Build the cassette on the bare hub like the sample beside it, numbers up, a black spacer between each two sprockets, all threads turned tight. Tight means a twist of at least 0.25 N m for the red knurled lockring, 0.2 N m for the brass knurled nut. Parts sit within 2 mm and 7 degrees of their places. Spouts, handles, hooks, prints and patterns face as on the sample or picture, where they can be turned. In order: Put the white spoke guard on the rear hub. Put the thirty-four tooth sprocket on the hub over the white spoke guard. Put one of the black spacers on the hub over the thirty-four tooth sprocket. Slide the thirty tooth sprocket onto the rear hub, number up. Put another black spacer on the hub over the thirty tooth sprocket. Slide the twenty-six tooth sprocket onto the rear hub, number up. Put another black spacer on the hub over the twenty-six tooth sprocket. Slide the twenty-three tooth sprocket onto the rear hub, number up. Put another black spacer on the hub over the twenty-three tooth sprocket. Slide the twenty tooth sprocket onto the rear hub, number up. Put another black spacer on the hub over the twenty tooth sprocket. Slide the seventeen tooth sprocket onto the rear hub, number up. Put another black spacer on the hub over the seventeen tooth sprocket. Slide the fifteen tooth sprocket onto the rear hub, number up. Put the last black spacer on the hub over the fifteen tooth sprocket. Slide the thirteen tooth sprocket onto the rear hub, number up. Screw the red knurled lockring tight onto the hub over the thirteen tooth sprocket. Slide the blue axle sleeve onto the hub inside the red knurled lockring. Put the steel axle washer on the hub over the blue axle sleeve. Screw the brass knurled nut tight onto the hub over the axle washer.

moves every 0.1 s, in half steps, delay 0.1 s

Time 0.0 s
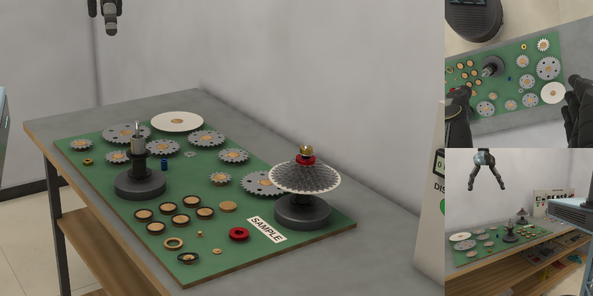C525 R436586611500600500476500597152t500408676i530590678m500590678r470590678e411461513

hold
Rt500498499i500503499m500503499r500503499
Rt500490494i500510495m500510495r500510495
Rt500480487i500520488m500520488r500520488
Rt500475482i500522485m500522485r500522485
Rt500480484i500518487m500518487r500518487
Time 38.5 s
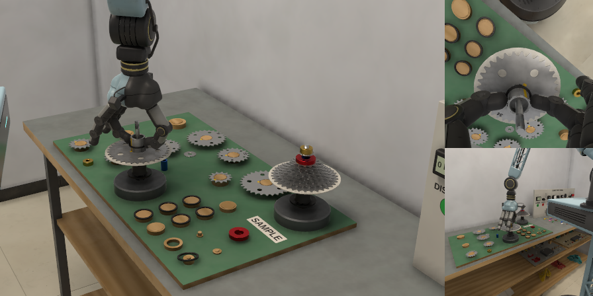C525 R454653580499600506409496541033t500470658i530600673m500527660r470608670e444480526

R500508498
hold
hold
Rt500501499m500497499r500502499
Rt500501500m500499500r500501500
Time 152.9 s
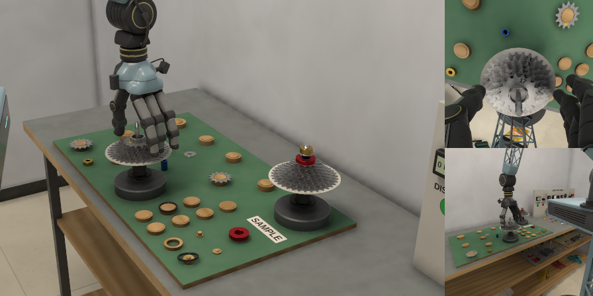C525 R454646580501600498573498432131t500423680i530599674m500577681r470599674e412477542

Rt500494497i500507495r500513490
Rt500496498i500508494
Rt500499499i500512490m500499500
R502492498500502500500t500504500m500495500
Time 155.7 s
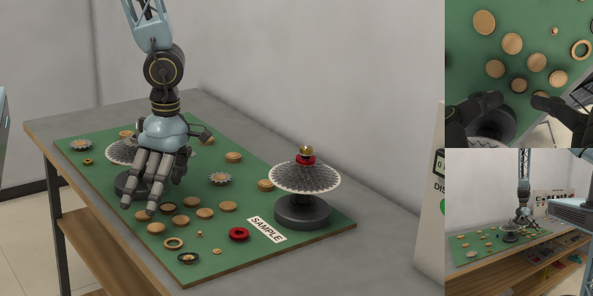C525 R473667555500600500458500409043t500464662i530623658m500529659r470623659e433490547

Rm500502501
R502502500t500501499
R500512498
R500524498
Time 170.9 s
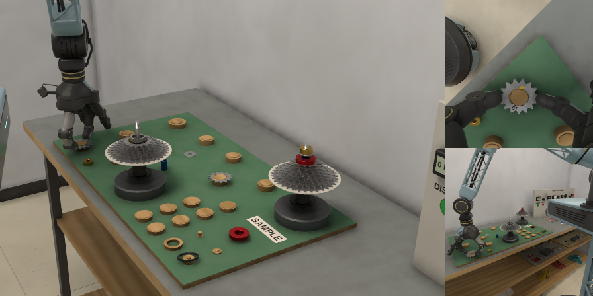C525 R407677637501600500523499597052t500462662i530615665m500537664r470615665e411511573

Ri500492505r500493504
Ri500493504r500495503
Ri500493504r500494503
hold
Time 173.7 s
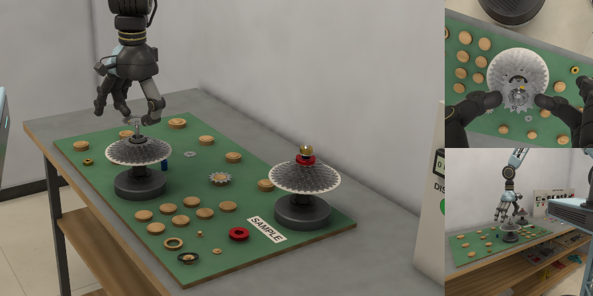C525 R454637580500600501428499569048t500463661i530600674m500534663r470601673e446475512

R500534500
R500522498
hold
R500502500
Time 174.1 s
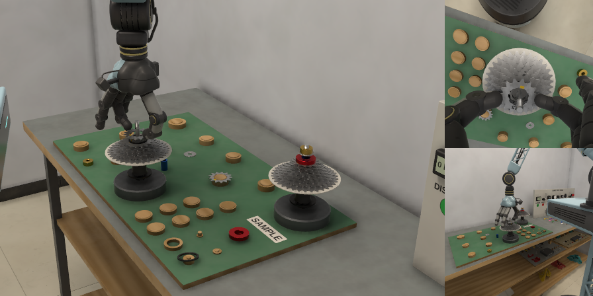C525 R454645580500600500427500569048t500463661i530600674m500534663r470601673e448479517

hold
hold
R498502498509500492500
R495502497515498485500
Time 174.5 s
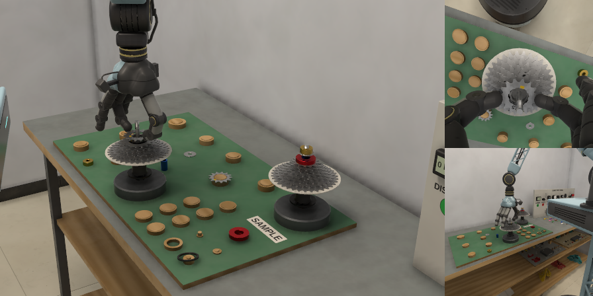C525 R455645580501600501427500569048t500463661i530600674m500534663r470601673e448479518

R491502498512498487500
R496502499
R504504501
hold
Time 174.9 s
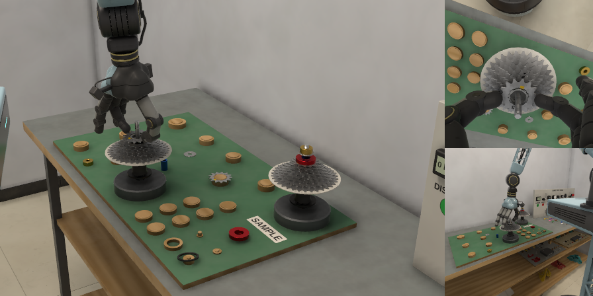C525 R454646580508599507427500568048t500463661i530600674m500534663r470601673e440475521

hold
R500500502498500500500
R502502502495500503500
R502502502493500507500
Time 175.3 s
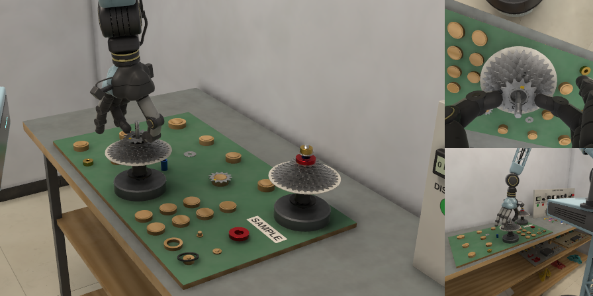C525 R454646580507600506427501568048t500463661i530600674m500534663r470601673e440476521

R502502502492500510500
R502502502491500508500
R500502502495500505500
R500502500
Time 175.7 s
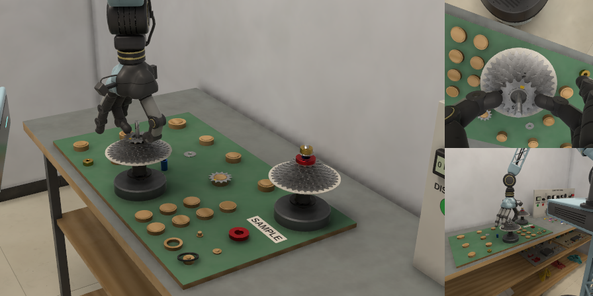C525 R454647580502600501427501568048t500463661i530600674m500534663r470601673e447479520

hold
hold
hold
R500502500
R500504500
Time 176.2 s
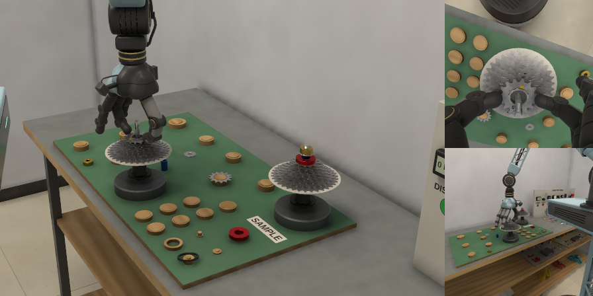C525 R454647580501600500427501568049t500463661i530600674m500534663r470601673e448480519

R500504500
hold
hold
Rt500503498m500496498
Rt500501499i500506497m500498499r500506497
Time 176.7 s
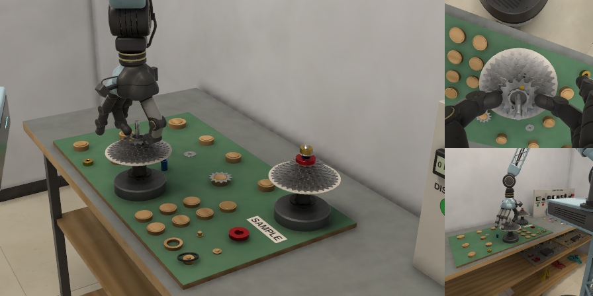C525 R454648580501600500427501568049t500463661i530600674m500535663r470601673e448480520

R500498500t500499501i500516490m500501501r500515491
R500490500t500498502i500516490m500503502r500516490
R500478498t500500498i500518486m500500497r500518487
R503456493498504500500t500503498i500511491m500497499r500511491
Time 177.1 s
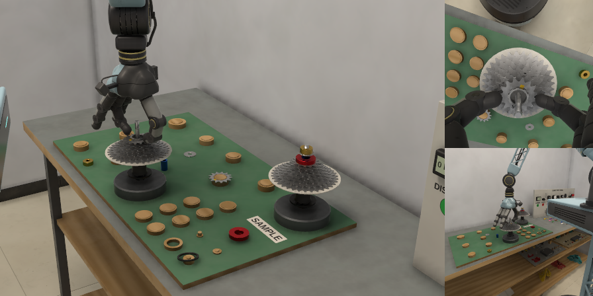C525 R454646580501600500427501568052t500461662i530615665m500536664r470615665e448479519

R505440487498510502500t500509496i500502499m500486496r500501499
R515438473500526502500t500501497i500503498m500500498r500503498
R521450453500544502500t500501499i500501499m500497497r500502498
R531468431500564502500t500498500i500502498m500505500r500503497
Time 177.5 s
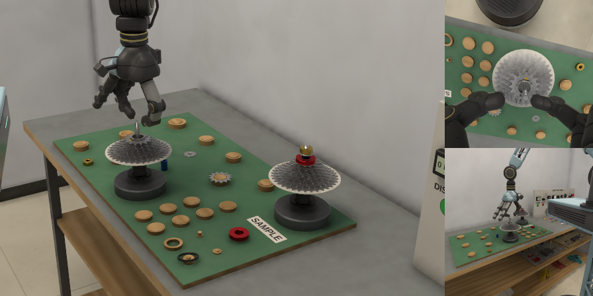C525 R456635576501600500436500577040t500466658i530623658m500530660r470622659e444473511

R538486413500578502500
R545498401500590500500i500504497
R547508397500594500500m500501500
R547520397500596500500i500502498
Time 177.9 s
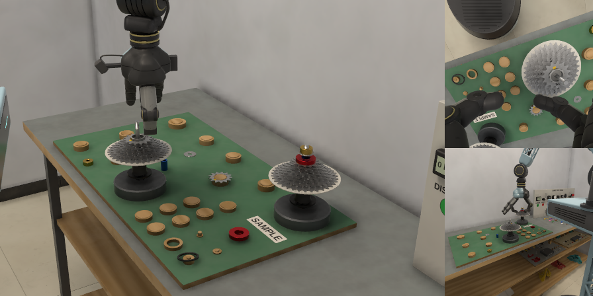C525 R464632557500600501490499600044t500465658i530624658m500533660r470624657e438466501

R546534395498596502500
R546552395498596500500
R547566397500594498500
R545576397500594498500
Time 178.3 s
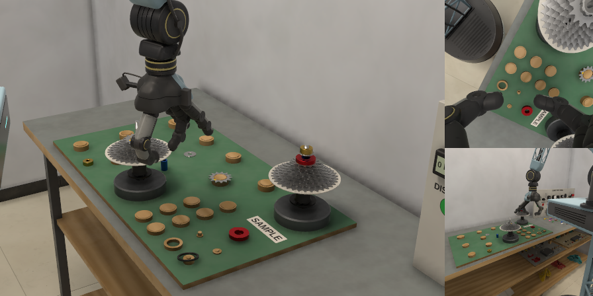C525 R474641535500600502557499582045t500465658i530625657m500533660r470625657e440466498

R545580397500592498500
R540582406498584498500
R535580420498572498500
R525568442500554498500
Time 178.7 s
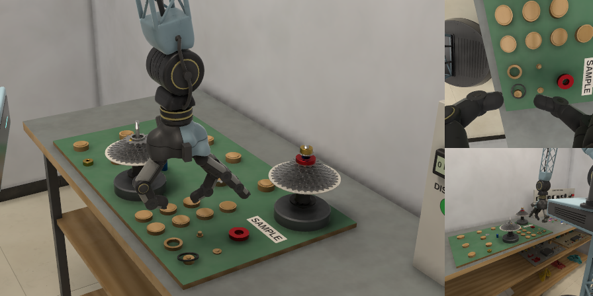C525 R483657515501600501595499531045t500465658i530625657m500533660r470625657e454475500

R516554460500536498500
R508536480500516498500
R501522496498504498500
R500510502
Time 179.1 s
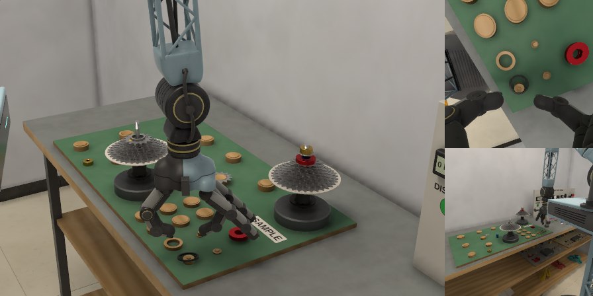C525 R486668508502600501600498508045t500465658i530625657m500533660r470624657e466484499

hold
hold
hold
R500510500502500498500
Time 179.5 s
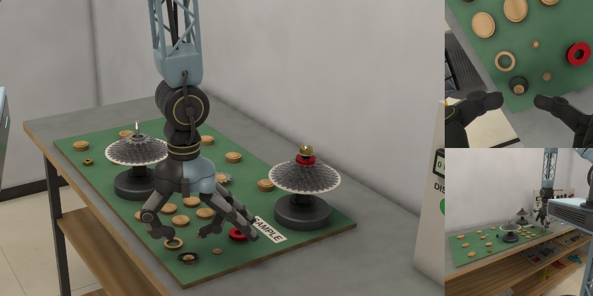C525 R486668508502600500600498508045t500465658i530625657m500533660r470624657e466486501

R500524500
R500536498499498496500
R500542500
R498538500500498498500
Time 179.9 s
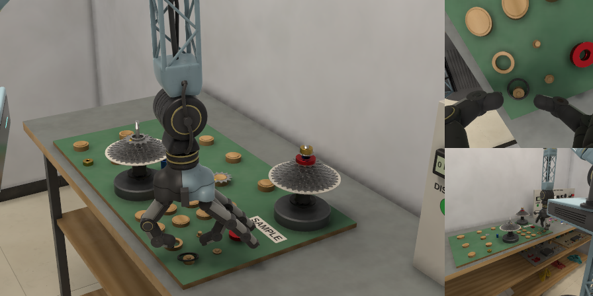C525 R486674508504600500599496509045t500465658i530625657m500533660r470625657e469489503

R500532500502498498500
R500520500
R500512500
hold
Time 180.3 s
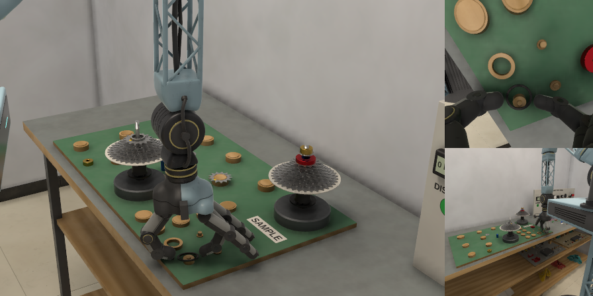C525 R486680508505600501599495510045t500465658i530625657m500533660r470625657e474496505

hold
R500500500
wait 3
R500502500m500498500
Rt500503500m500495500
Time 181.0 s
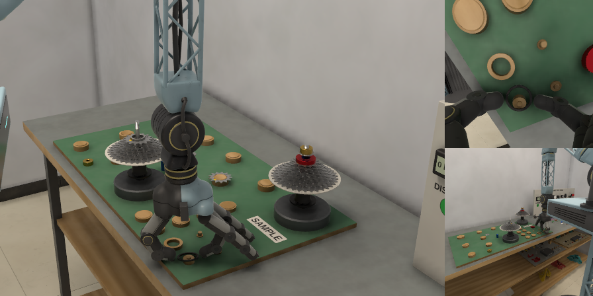C525 R486680508505600501599495510045t500465658i530625657m500533660r470625657e475496505

R500500500t500507500m500495500
Rm500495500
Rt500505500m500495500
Rt500499500m500499500
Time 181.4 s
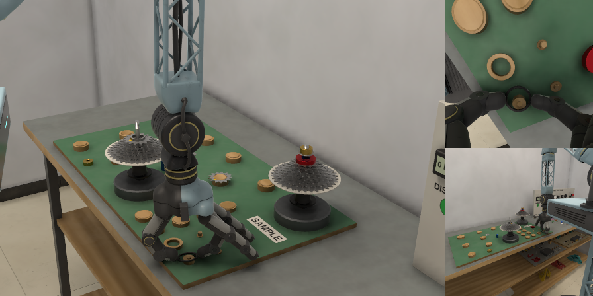C525 R486681508505600501599495510035t500469658i530625657m500528660r470625657e475496505

Rt500501499i500497503m500496498r500497503
Rt500502498i500493506m500495497r500494505
Rt500503498i500493506m500495498r500493506
Ri500492506r500492506
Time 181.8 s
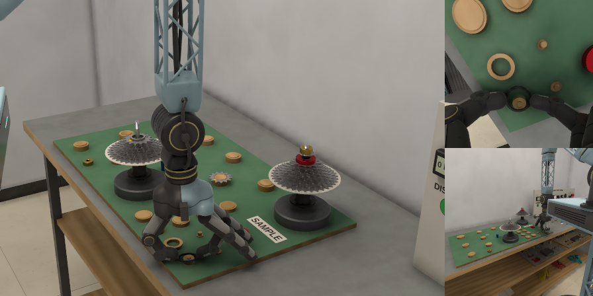C525 R486680508505600501599495510034t500469658i530621661m500527660r470621660e475496505

Rt500503499i500492506r500492506
Ri500492506r500492506
Ri500492505r500492505
Ri500493504r500492505
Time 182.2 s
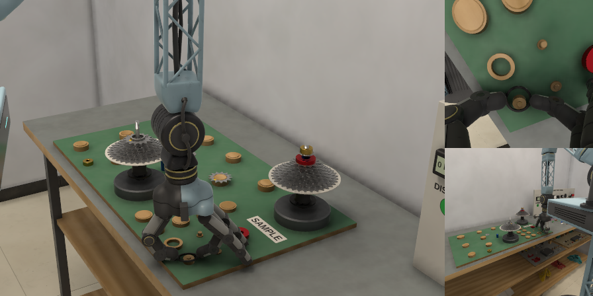C525 R486680508505600501599495510034t500470658i530611668m500527660r470611667e475496505

R500496500i500495503r500492505
R500490500i500494503r500493504
R500484500
R498476500i500495502
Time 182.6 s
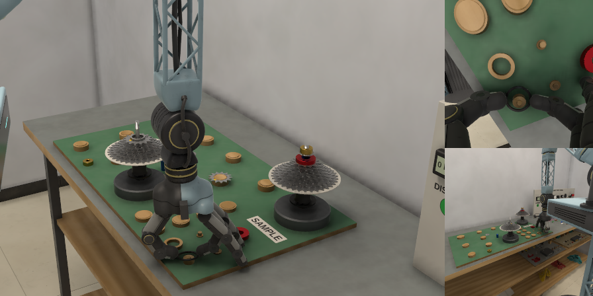C525 R486679508505600501599495510034t500470658i530603672m500527660r470602673e474495505

R496458509
R490438520502500502500
R482420542504500501500
R472410563507500503500
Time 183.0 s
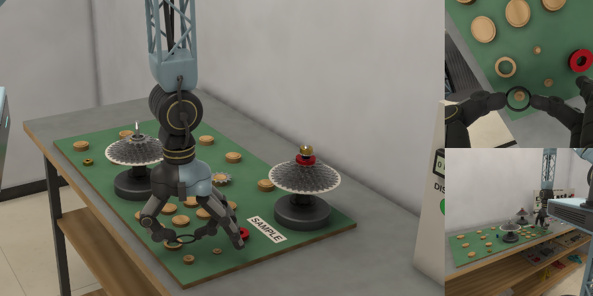C525 R485669511505600502599495510034t500470658i530600673m500527660r470601673e467488503

R462406587509500502500
R453406601511500504500
R450408608511500504500
R451412612511500506500
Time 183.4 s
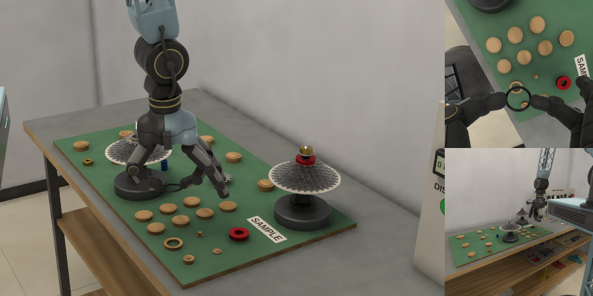C525 R476649530504600509599495509034t500470658i530600673m500527660r470601673e448472502

R450426614513500505500
R450442614513500505500
R451464612513500504500
R451484612513500504500
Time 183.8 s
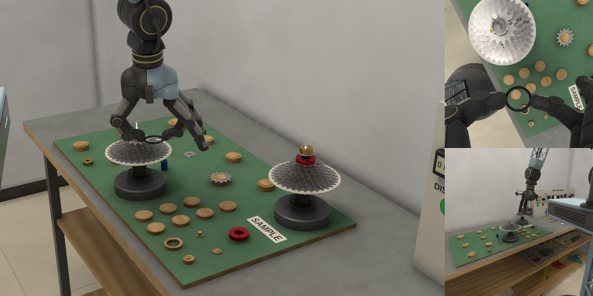C525 R464634556501598518600497509034t500470658i530600673m500527660r470601673e430464503

R454496605513500504500
R460500594511500504500
R468506572509500504500
R478512553507500503500
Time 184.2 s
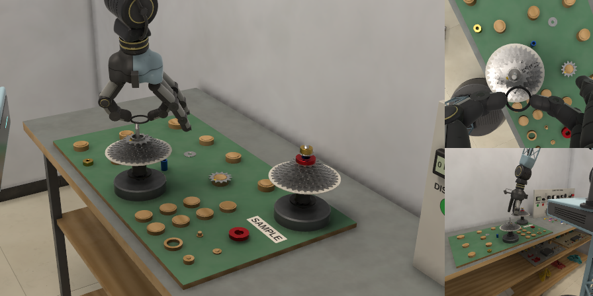C525 R456633575499597524600499509034t500470658i530600673m500527660r470601673e429465508

R489524529
R494534511
R498542502
R502544498502500500500
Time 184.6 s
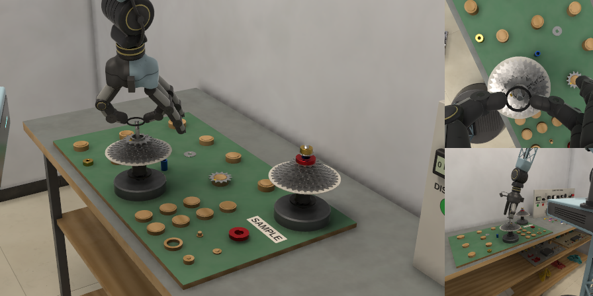C525 R454639580498597525600499509034t500470658i530600673m500527660r470601673e433469514

R502534498
R500520500
R500510500
hold
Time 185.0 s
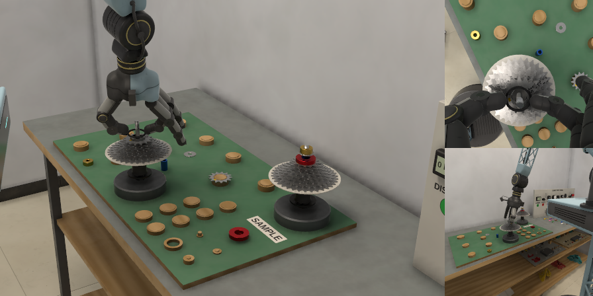C525 R454645580498597526600499509034t500470658i530600673m500527660r470601673e439473517

hold
hold
R498500500494500499500
R498502502487500498500
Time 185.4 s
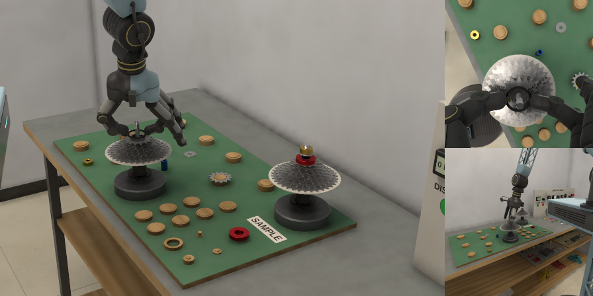C525 R454645580498597526600499509034t500470658i530600673m500527660r470601673e440474517

R497502507485500497500e448500547
R501502504483500495500
R502502502481500496500e445504552
R499502506478498494500
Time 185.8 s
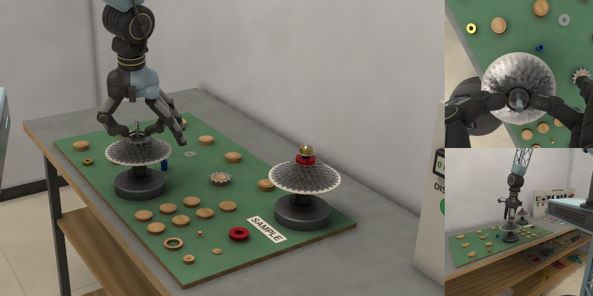C525 R454646581500599515600498509034t500470658i530600673m500527660r470601673e430473526

R501504506478498494500e451512551
R501504504483500495500
R502504500
R500502498496500499500
